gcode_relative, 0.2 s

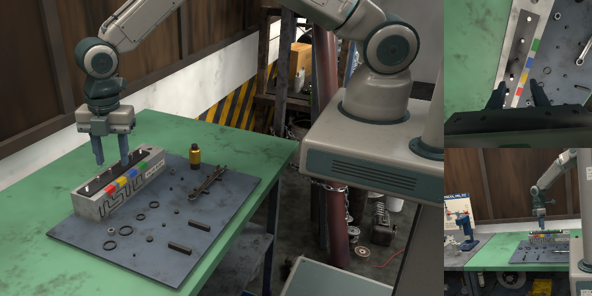R 538 404 121, -1 0 -100, -93 -37 1, 44. Base. Camera -16 968 556, 40 -79 -47, -89 -45 0

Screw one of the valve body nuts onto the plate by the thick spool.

G91 G1 X-13.7 Y20.1 Z-1.6 A-0.1 B0.0 C20.3 S44.5
